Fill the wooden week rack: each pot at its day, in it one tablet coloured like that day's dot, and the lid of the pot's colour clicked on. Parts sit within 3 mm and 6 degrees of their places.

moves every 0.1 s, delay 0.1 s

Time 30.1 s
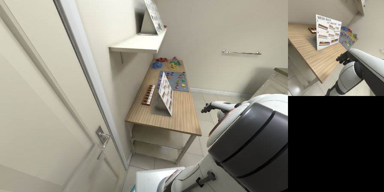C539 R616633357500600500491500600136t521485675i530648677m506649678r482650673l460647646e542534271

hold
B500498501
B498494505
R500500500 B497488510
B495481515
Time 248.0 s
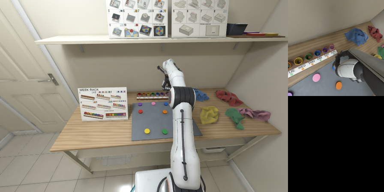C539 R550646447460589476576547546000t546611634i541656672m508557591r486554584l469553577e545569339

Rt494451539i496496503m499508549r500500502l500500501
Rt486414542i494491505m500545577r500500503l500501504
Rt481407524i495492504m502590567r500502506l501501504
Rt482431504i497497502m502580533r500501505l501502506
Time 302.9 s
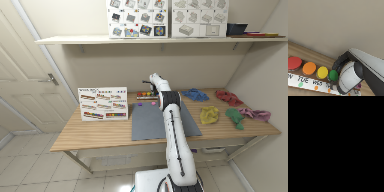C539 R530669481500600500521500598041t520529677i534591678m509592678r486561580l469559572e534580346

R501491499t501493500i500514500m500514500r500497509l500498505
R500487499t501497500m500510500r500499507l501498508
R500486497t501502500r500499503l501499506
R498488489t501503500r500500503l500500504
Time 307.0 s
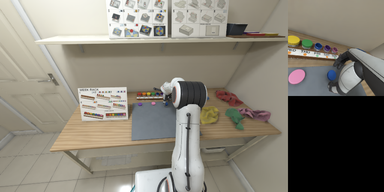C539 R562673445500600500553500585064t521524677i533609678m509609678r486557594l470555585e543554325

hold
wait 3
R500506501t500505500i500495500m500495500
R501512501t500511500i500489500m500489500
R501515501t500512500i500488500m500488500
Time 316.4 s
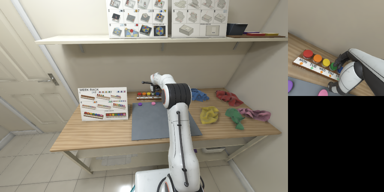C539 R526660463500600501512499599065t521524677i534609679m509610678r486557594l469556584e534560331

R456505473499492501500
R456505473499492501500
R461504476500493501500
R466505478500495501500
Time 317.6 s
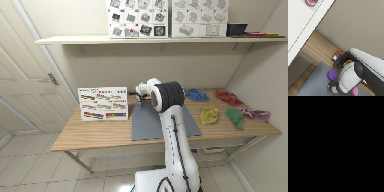C539 R492672443500600500493500600064t521524677i534609679m509609678r486557594l469556584e524555324

hold
hold
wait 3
R501505501t500506500i500493500m500494500
R502511503t500511500i500487500m500488500
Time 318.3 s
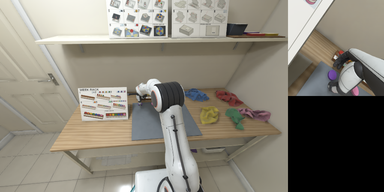C539 R492673443500600500493500600064t521524677i534609679m509609678r486557594l469556584e524555324

R502514502t500512500i500486500m500488500
R502512500t500511500i500493500m500487500
R501506499t500509500i500493500m500494500
Rt500501499i500497499m500500499
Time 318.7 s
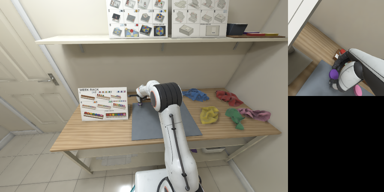C539 R493678444500600500493500600038t521535677i534595679m509595679r486557594l469556584e524557327

Rt500504498i499496498m500499498r500500498l501500499
Rt501507498i499496498m500497498r500500496l501501496
Rr500500496
Rr500500496l501501496
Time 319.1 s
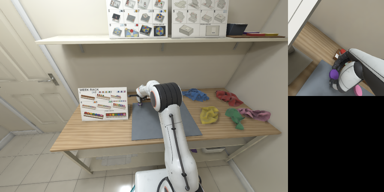C539 R493678444500600500493500600037t521536676i534593678m509595677r486557591l470556581e524557327

Rr500500496l501501497
R501501499r500500496l501501497
R501494499r499501496l500501497
R502485500r499501496l500500497
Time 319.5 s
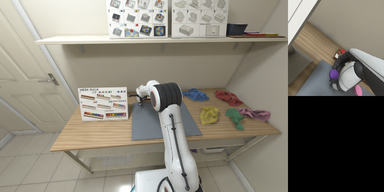C539 R493678444500600500493500600037t521536676i534593678m509595677r486557586l470558577e524557327

R506477503501501500500t501506499i500497500r500501496l500501497
R512475506500502500500t501505499i500498500m500498500r500501497l500501498
R524481512500503500500r500502499
R535487518500505500500i499497499l500500501
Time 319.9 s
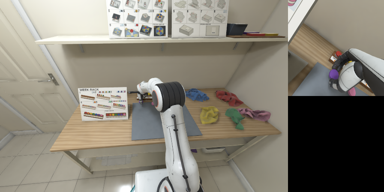C539 R496669447500600500495500600037t522536676i534593678m509595678r486558582l469559574e525555325

R543489522500506501500
R546488524500506500500
R548488525500507500500
R546488525500508500500
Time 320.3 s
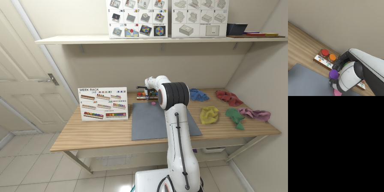C539 R515664457500600500503500600037t522536676i534593678m509595678r486560582l469559575e531557328

R548488526501508499500
R547487526501508499500
R546488524501507500500
R544489524501506499500l501499500
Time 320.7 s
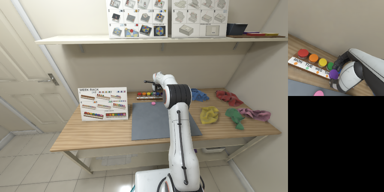C539 R535660468499600499515501599037t522536676i534593678m509595678r486560582l469559575e537563334

R541490522501506499500
R535492519501505499500
R527496514501503499500t500506499m500497499l500500499
R519502510501502500500t500505499
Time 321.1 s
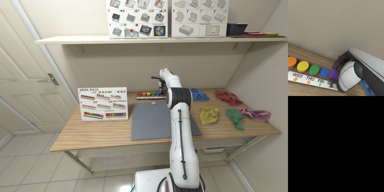C539 R552656477500600499523501597037t522536676i534593678m509595678r486560582l470558575e543572341

R512511506t500506499r499501499l500501499
R506517503t501505499m500498499
R502515501l501500500
R500509500
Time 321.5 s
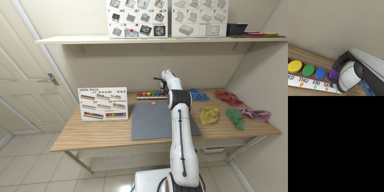C539 R556662480500600500524500597037t521536676i534593678m509595678r485560582l469559574e545577344

R500504499
hold
hold
Rt500505499r500499501l500500501
hold
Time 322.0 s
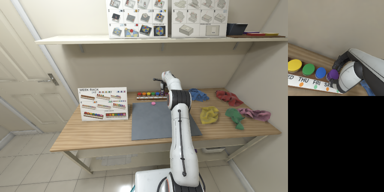C539 R556664480500600500524500597037t521536676i534593678m509595678r486560582l469558574e545578345

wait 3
R499500500
R499502500
R499504500
R500503499
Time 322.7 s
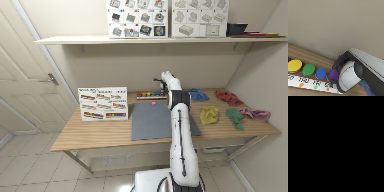C539 R556664480500600500524500597037t521536676i534593678m509595678r486559583l469558575e545578345

R500503499
R500503499
R500504499
R500504499
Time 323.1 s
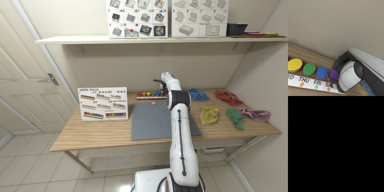C539 R556666480500600500524500597037t521536676i534593678m509595678r486559583l469558575e545579345

R500504499
R500503499
R500503499
R500503499
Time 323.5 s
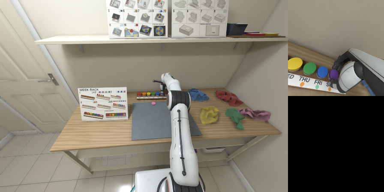C539 R556668480500600500524500597037t521536676i534593678m509595678r486559583l469558575e545579346

hold
hold
hold
R500499499500499500500t501504500i500498500
Rt500501500i500499500m500499500
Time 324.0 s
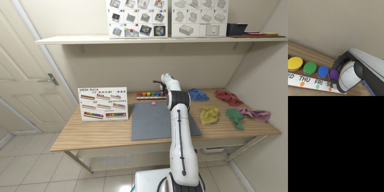C539 R556669480500600500524500597037t521536676i534593678m509595678r486559583l469558575e545580346

R500499499500499500500t500499500i500501500m500501500
R500499499500498500500t500499500m500502500
Rt500498500i500502500m500502500
R501499499500499500500t500498500i500503500m500503500
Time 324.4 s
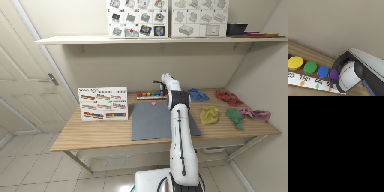C539 R556669480500600500522500598040t521534677i534594678m509596678r486559583l469558575e546580346

R500495499t500494500i500507500m500506500r500499502l500499502
R500491499t500493500i500510500m500508500r500497504
R500487499t500495500r501497505l500499502
R500486497r500498505l501500502
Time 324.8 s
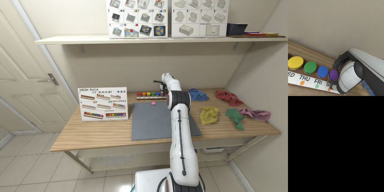C539 R556668480500600500521500598052t521529677i534602678m509603678r486558585l469557576e546579346

R499488490m500501500l501500502
R497492482r500500503l501500502
R496498477r500500503l500500502
R496503478l500500502
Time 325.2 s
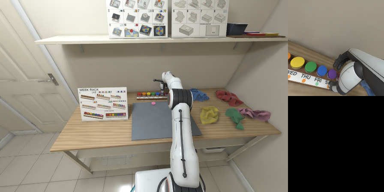C539 R555663477500600500521500598058t521527677i534606678m509606678r486556590l469557579e545574342

R498506487r500501502l500500502
R499507495r500501502l500500502
R500509499l500500502
R500512499
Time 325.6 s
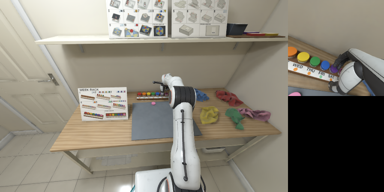C539 R554665471500600500521500598058t521527677i534606678m509606678r486557593l469557582e545568339

R500515499i500501500l501499501
R500519498i500502500m500502501l501499501
R500519497i500503501l501499501
Ri500505501m500505502l501499501
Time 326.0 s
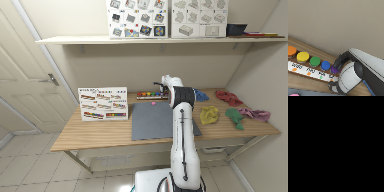C539 R555667473500600503521497598055t521527677i534602677m509603676r486557594l469556583e545569340

Ri500506502
Ri500507502m500507503
Ri501508502m500508503
hold
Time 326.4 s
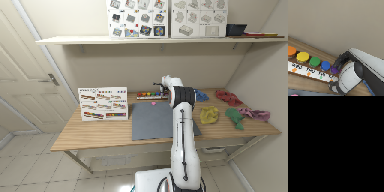C539 R555667473500600504521496598055t521527677i533603677m508603677r486557594l470555584e545569340

R500516496t500498500i501511502m501511503
R500502498t500497500i501513502m501513503
R500487500i501514502m501514503
R499478500497501500500i500509501
R496474496i500498500m500500499
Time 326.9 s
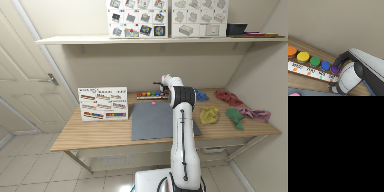C539 R554665472500600501521499598069t521524677i534615679m509614679r486557594l470555584e545569339

R490485488499502500500i500493499m500494499
R483497482499504500500m500493499
R477504476500505500500i500496499
R474504473500506500500
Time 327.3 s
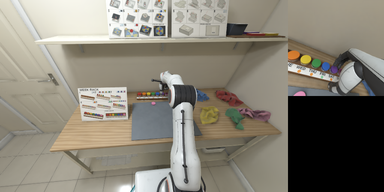C539 R550659468500600500525500597066t521523677i534610679m509611679r486557594l470555584e542564335

R473505471499506500500
R473506472499506500500
R474506473499506500500
R476506475499505499500
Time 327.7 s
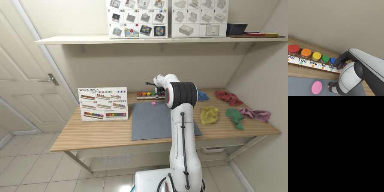C539 R539662456500600501533499594065t521523677i534609678m509610678r486557594l470555584e537556327

R481507479499504500500
R485510484499503500500
R492515491499502500500
R496520495
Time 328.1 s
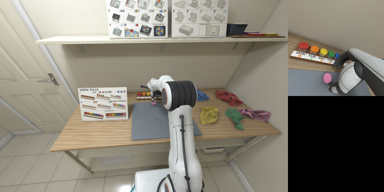C539 R530665447500600501540499592065t521523677i534609678m509610678r486557594l470555584e533552323

R500517498
R501510499
hold
hold
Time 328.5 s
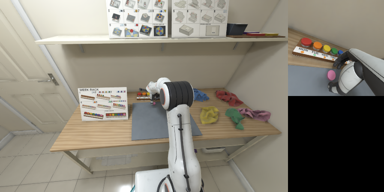C539 R529672446500600500540500592065t521523677i534609678m509610678r486557594l470555584e532554325

hold
hold
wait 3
R500506500t500505500i500494500m500493499
R500512502t500510500i500489500m500488499
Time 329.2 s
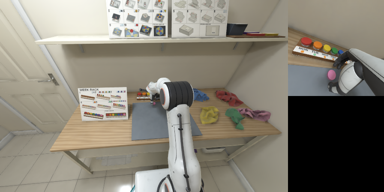C539 R529672446500600500540500592064t521524677i534609678m509609678r486557594l470555584e532554325

R500515501t500511500i500488500m500487500
R500512500t500511500i500488500m500488500
R500507499t500510500i500495500m500495500
Rt501504500i500495500m500499500
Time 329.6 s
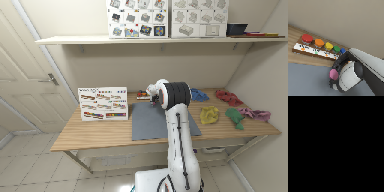C539 R529678447500600499540501592038t520535677i534594678m509594678r486557594l470555584e532557328

Rt501502499i499499499m499498499r500500499
Rt502505498i499497499m499495498r500500496l500501497
Rt502506498l501500496
Rt502508499i499496499r500500496l501501496
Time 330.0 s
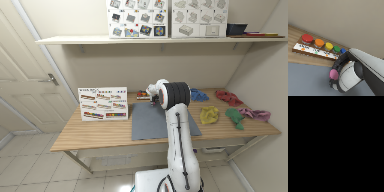C539 R529678447500600499540501592037t520535676i534593678m509593678r486557592l470556582e532557328

R501501499r500500496l501501496
R500494499r500500496
R501485500r500501496l500501497
R504477502t500508498r500501496l500501497
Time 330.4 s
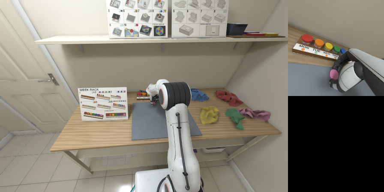C539 R529677447500600499540501592037t521535677i533593678m509593678r486557587l470557578e532557328

R510475506501499500500
R519481514500498500500r499501496l500501497
R527485521500497500500
R532487525500496500500
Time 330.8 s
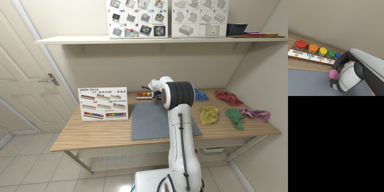C539 R535668452500600500538500592037t521535676i533593678m509593678r486558582l470558574e534555326

R534487526500495500500t500507499r500502498l500501499
R535486527501495500500
R534487526501496500500
R535486527501496500500r499502499
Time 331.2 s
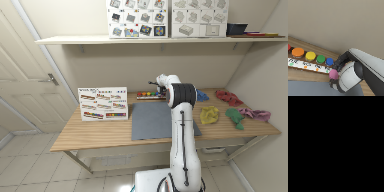C539 R549663464500600499532501595037t521535676i533593678m509593678r486560580l469560573e540561332

R536486528501495500500
R533487525501496500500
R528490522501497500500
R521495516
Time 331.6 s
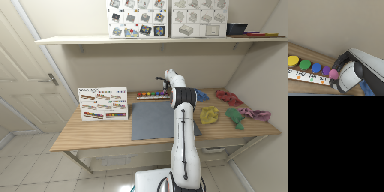C539 R563657475500600499526501597037t521535676i533593678m509593678r485561579l469560572e547571340

R516501511501499500500
R509510507
R504517504
R502516501
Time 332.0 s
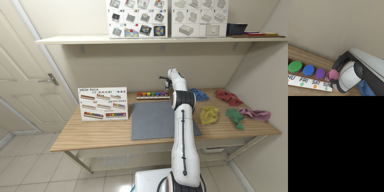C539 R569660480500600499524501597037t521535676i533593678m509593678r485561579l469560572e551579345

R501510499
hold
R500500499501500500500
Rt499507498
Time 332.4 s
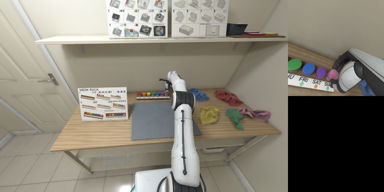C539 R570664480500600500524500597037t521535676i533593678m509593678r485561579l469560572e551581346

R500499499
hold
hold
hold
hold
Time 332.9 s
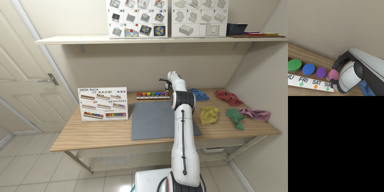C539 R570664480500600500524500597037t519535676i533593678m509593678r485561579l469560572e551580345

R500500500
R499502501
R499504500
R500504499
R500504499
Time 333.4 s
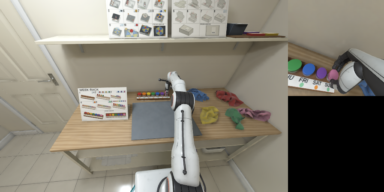C539 R569665481500600500524500597037t519535676i533593678m509593678r485561579l469560572e551581346

R500505499
R500505499
R500505499
R500505499
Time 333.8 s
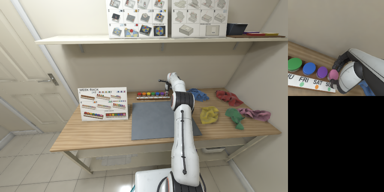C539 R569668481500600500524500597037t519535676i533593678m509593678r485561579l469560572e551582346

R500504499
hold
hold
R500499499500499500500t501506500i500497500
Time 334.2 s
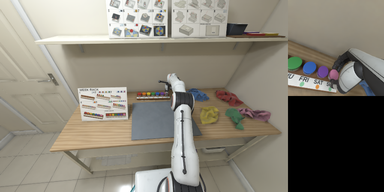C539 R569669481500600500524500597037t519535676i533593678m509593678r485561579l469560572e551582347

Rt500502500i500499500m500499500
R500499499500499500500t500499500i500501500m500501500
R500499499500498500500i500502500m500502500
Rt500498500i500502500m500502500
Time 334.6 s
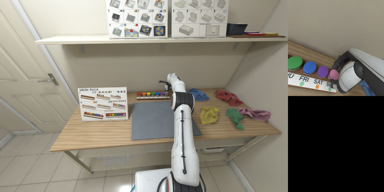C539 R569669481500600500523500597038t519534676i534593678m509594678r485561579l469560572e551583347

R500498499500499500500t500498500i500503500m500503500
R500495499t500494500i500507500m500507500r500499502l500499502
R500491499t501493500i500510500m500510500l500500504
R500487499t502496500r500497508l500498505
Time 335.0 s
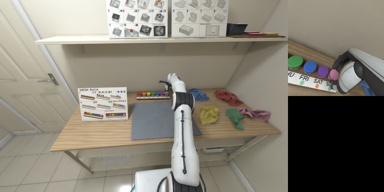C539 R570669481500600500521500598046t519531676i534598678m509598678r485560580l469559573e552583347

R499486497r500498506l502497508
R498489489
R496493481i500501500r500500503l501498504
R495497477r500500503l500500503
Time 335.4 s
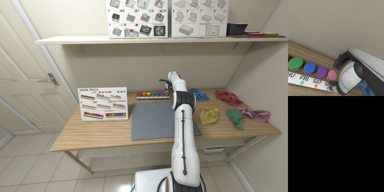C539 R569664479500600500521500598058t521527676i534605678m509606678r486558587l469556581e551579345

R495502478r500500503
R497506486r500500503l501500502
R499507494r500500503
R500509499
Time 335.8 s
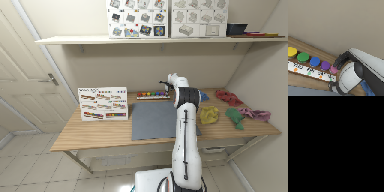C539 R567665471500600501521499598058t521527676i534606678m509606678r486558591l469556584e550570339

R501512499
R501516499
R500520498
R500520497m501504502
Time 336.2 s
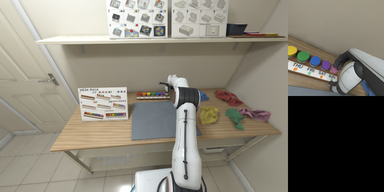C539 R568667472500600502521498598056t521527676i533604677m508603677r486558593l470556585e550571340

Ri500505501
Ri501506502m501507503
Ri500507502m501508503
hold
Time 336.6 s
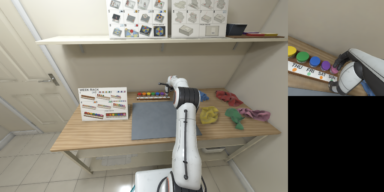C539 R568667473500600504521496598054t521527676i534602677m509602676r486558593l470556585e550570340

Ri500508502m501509503
R500516496t500503500i500502501m501503502
R500502498t500505501i500498501m500498502
R501488500495499500500t500505500i500497500m500497501
R503481502t500504500i500496500m500496500
